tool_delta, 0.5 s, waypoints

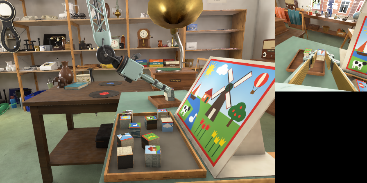R 131 204 902, 83 53 19, 23 0 -97, 39. Camera 307, -1 24 97, 100 3 0

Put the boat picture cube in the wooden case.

R480499511500500500491
